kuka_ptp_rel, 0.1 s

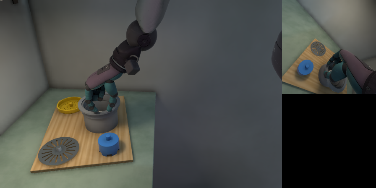R joints 0 54 2 106 -28 -19 6, 568 58 936, 3 -6 -100, 92 39 1, 14, tips 15 27 124, 15 67 126, 6 44 74, -10 41 66, -21 39 59. Torso joints 854. Base. Camera 308 493 1262, 27 -83 -49, -95 -31 0

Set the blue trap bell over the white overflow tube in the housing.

PTP_REL {A1 -3.13, A2 0.06, A3 -1.79, A4 0.98, A5 4.91, A6 -0.97, A7 0.60}
GRIP(13.3)
